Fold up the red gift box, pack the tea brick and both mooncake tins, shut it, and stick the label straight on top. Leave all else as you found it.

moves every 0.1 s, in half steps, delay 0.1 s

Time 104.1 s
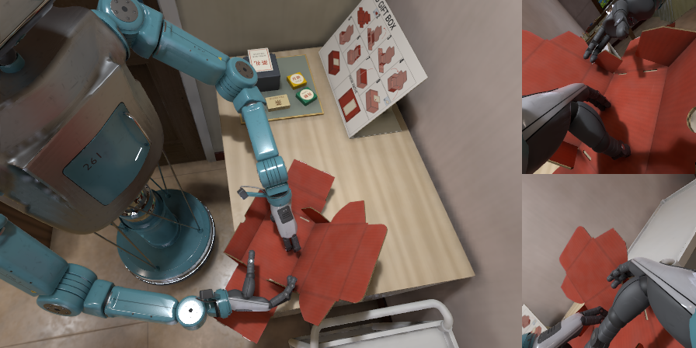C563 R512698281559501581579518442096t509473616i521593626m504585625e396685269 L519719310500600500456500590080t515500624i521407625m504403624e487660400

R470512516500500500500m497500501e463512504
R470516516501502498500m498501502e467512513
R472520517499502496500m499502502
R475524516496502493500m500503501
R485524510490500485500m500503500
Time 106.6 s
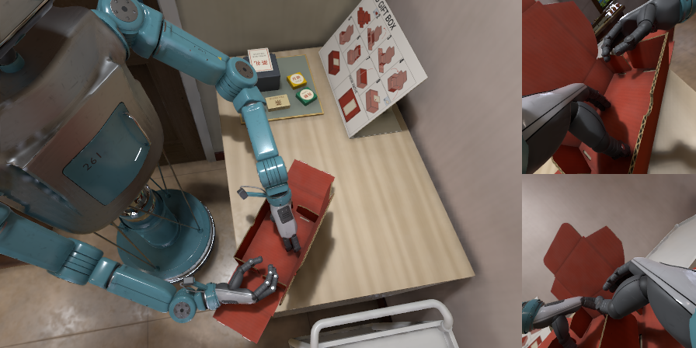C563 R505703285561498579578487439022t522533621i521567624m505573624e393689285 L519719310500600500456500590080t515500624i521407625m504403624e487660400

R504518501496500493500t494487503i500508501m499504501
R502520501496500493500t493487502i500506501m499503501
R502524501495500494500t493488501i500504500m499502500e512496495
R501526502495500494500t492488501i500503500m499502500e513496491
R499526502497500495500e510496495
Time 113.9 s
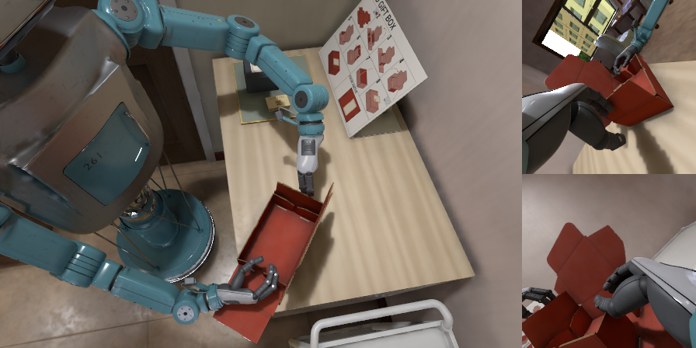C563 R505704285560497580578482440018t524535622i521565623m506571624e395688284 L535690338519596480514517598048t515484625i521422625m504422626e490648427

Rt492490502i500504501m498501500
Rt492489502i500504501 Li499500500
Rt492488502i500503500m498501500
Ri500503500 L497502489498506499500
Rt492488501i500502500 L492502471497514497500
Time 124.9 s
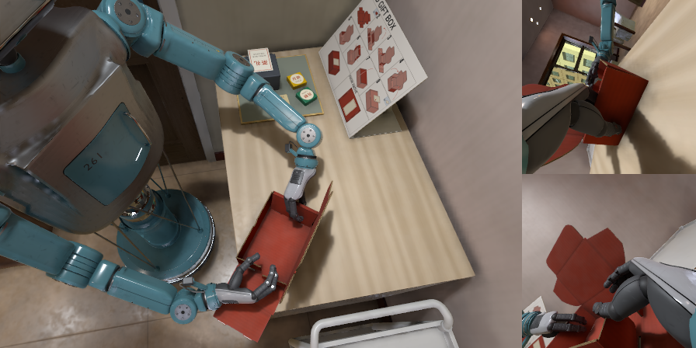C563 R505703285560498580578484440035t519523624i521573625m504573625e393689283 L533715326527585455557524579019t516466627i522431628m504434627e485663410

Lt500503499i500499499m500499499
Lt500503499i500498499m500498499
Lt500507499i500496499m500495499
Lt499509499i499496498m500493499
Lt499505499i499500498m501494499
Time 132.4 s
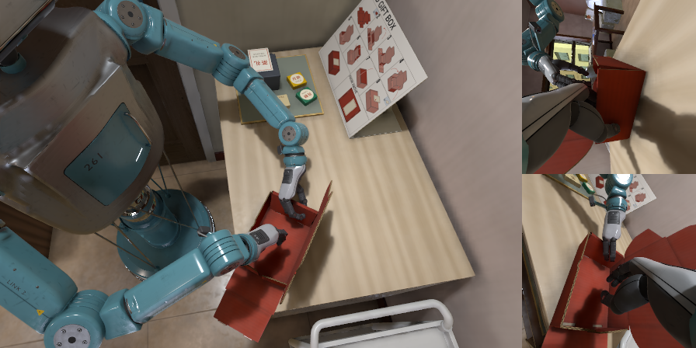C563 R505699294505599488580503561028t520551616i521593626m505593627e421657251 L533712325550573453557513581014t515465624i521434625m504437625e481665420

Rt505521481i502515496m500515498
Rt504517483i502514495m500515497
Rt503513485i501514494m500515496
Rt502510489i501514493m500515495
Ri501513493m500515494
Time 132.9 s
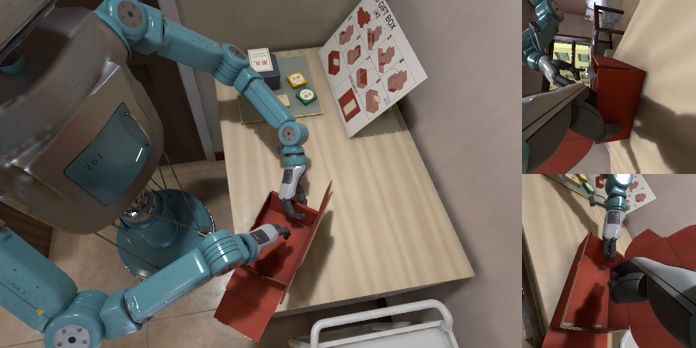C563 R505699294505599488580503561023t527579592i524616619m505617623e421657251 L533712325550573453557513581014t515465624i521434625m504437625e481665420

Rt497504497i501511493m500514493
Rt495502498i501510493m500514492
R502512501500498500500i501508493m500513492
R504532499501496498500t497499500i501508493m500510493
R507550498503494497500t498498502i501507493m500507496
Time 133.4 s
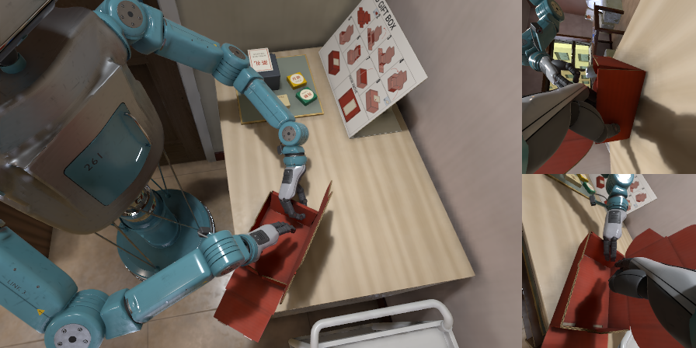C563 R505701294505599488579503561037t523584587i525632608m505639612e421657252 L533712325550573453557513581014t515465624i521434625m504437625e481665420

R507556498503494497500i501509491m500505497
R510554503503494497500t499498503i501507492m500504498
R514552508503494497500t499497503m500505496
R519548514504494495500t498497504
R520546523504492495500t498496505i500501499m500504496
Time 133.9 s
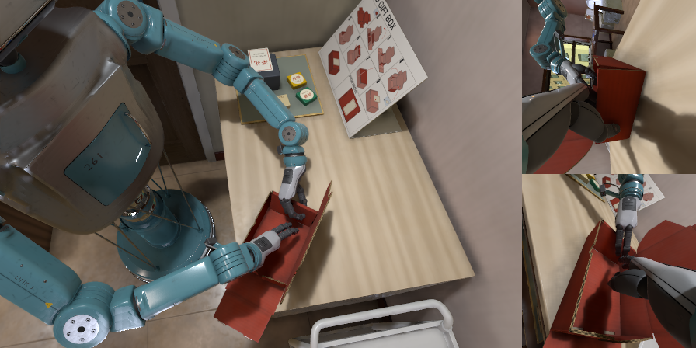C563 R508715295508599491576499565050t521580591i527643597m505648607e421662255 L533712325550573453557513581014t515465624i521434625m504437625e481665420

R519534520t498496505m500503497
R511516512501498498500t498495505
Rt498495505m500502499
Rt499497504
Rt499498503m500501499
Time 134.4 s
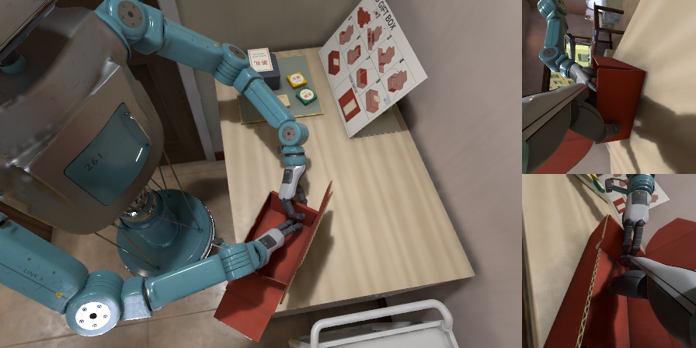C563 R511720298511599493574497568059t517574598i527643597m504652603e423664261 L533712325550573453557513581014t515465624i521434625m504437625e481665420

R500500500499500502500t499499502
R500502508491504510500t499499502
R500504515482508518500t499500502
R504502522485508516500
R508502523491506510500t499500502
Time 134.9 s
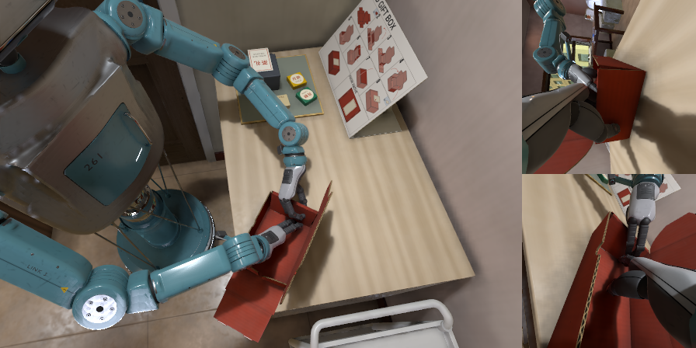C563 R511721300502599486576508565061t516572602i527643597m504653602e426662264 L533712325550573453557513581014t515465624i521434625m504437625e481665420

R512500524t499500502
R511500526m500501500 Lt503482494i499511497m501507497
R512500531499498502500t499500502m501500501 Lt504478492i499511496m501507497
R512500531t499499502i502503496 L493498494499502502500t504475490i500511496
R510502524t499499502i503505495m503505494 L494498492t504473489
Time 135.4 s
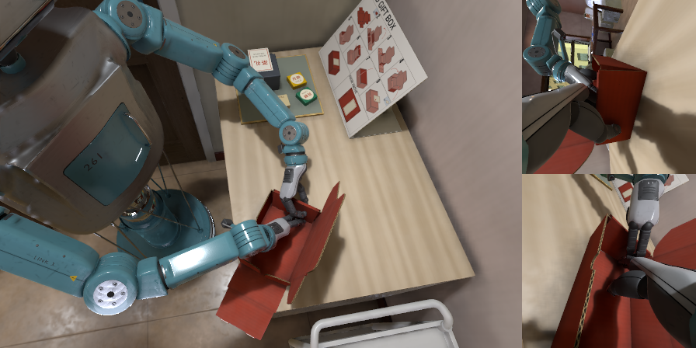C563 R514720305499599484577511563058t515572605i525640600m503650606e431660270 L534712326551573454556512582011t516467624i520440623m504442623e481665420

Rt499499502i505506493m505509489 Li500507498
Ri506507491m505509489
Rt500500502i505504494m503508489 Lt503476490i499507498m500506498
Rt500500501m502506492
R502496515i502504495m500504494
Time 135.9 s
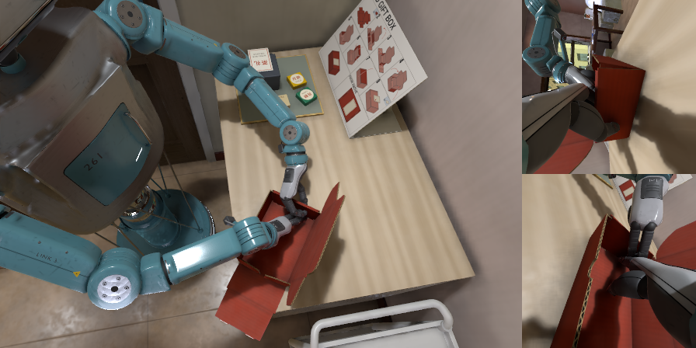C563 R514721306498599483577512562062t514571608i528643598m506653602e432660272 L534712326550573454557512582005t515463623i520443623m504443623e481665420

R503496520i501504495m499504494 Li500506498
R504494522t501500500i500504495m498504494
R503494524t501501499i500504494m498505494 Lt504475489
R504496522i501504495m500505494
Rt501501499i503504495m502505494 Li500505498m500504498
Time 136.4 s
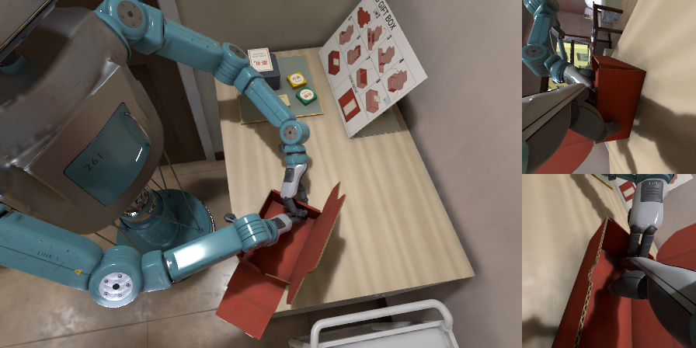C563 R514721307498598483577512562060t515572608i524641600m502651605e432659273 L534712327551573455556512582005t515463623i520444623m504444623e481665420

Rt500501499i506504495m506505494
Rt500501499i508504495m508504494
R502496515500496500500i509503495m511504494
Ri509503495m511504494
Rm510505493
R500496515i504504494m506506491
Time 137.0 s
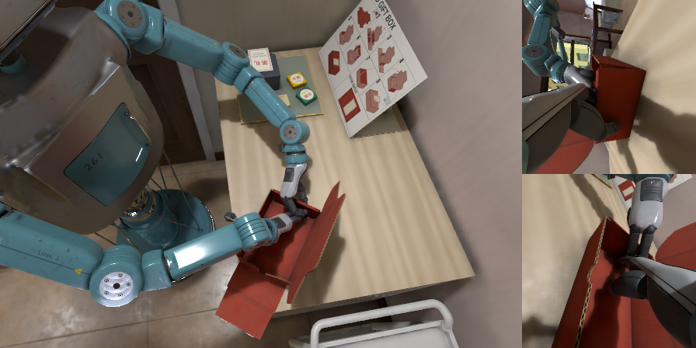C563 R515721308498598483578512561057t515573606i529639601m507650605e433659273 L534712327550573454556512582004t516463624i520444623m504444623e481664420

R488494505i499506492m503508489
R478490491t500499501i495508490m499510488
R473486478503494497500t499497503i491509490m497506493 L493508488
R474486469507496492500i490504495m495503497e466508444 L496518493
R476486462512498489500t500499501i496500500m495500500 L496522499t503476490i500510497m501509497
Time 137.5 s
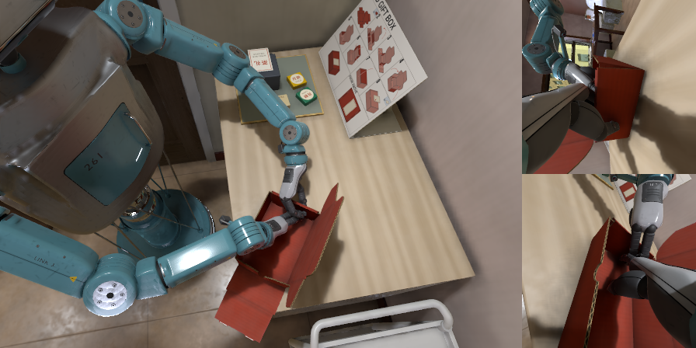C563 R511720305499599483577512562064t515572607i527646593m506657597e429661268 L534712326550573454557513581004t516461623i520442623m504442624e481665420

R478486460515500486500i502497504m499497504 L496524501
R488494471i505497504m502496504 L496532501
R495500488503500497500t501501499i504497504m503497504 L493538502t504477489i500512495
R502500499 L493544502
L491550504
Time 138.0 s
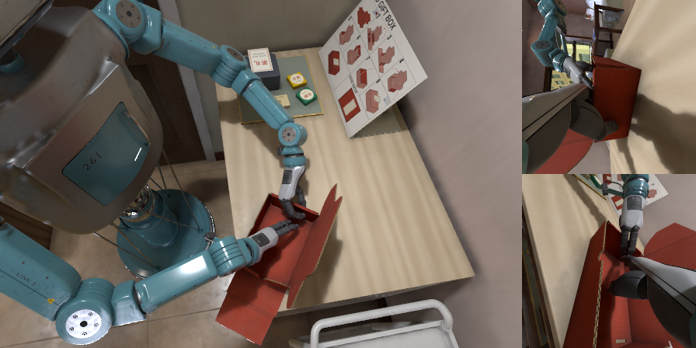C563 R506717298508599490578500563063t515572608i526644596m504654601e421663257 L533713325551572452557514581004t513460623i521441624m505441624e480666419

L491556504
L491562504
L491560504
hold
hold
